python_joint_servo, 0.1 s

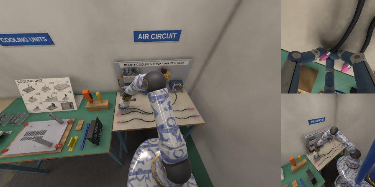R joints -12 43 15 101 7 23 -153, 535 262 23, 14 30 -94, -97 21 -8, 9, tips 0 -17 146, 8 7 142, -5 8 143. Torso joints 561. Base. Camera 21 144 736, 69 -6 -72, -9 -100 0
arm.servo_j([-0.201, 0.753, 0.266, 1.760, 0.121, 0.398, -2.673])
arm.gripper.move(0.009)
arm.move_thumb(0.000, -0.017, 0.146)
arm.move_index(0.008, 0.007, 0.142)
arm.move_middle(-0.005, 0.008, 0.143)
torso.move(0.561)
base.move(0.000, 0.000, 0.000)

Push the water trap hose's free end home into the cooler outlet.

arm.servo_j([-0.198, 0.718, 0.270, 1.757, 0.119, 0.436, -2.661])
arm.gripper.move(0.000)
arm.move_thumb(0.000, -0.002, 0.139)
arm.move_index(0.001, -0.003, 0.137)
arm.move_middle(-0.003, -0.004, 0.139)
